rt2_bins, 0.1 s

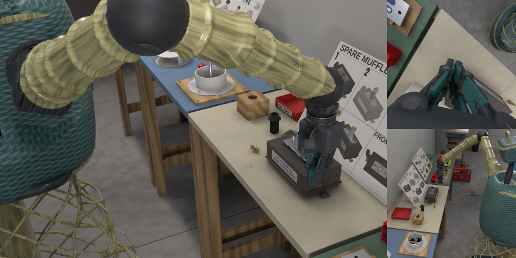R 611 -532 114, 1 0 -100, -37 93 0, 3. Base. Camera 44 -1318 812, 28 82 -50, 93 -37 -7

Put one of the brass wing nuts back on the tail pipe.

0 131 133 138 128 128 161 255 128 128 128
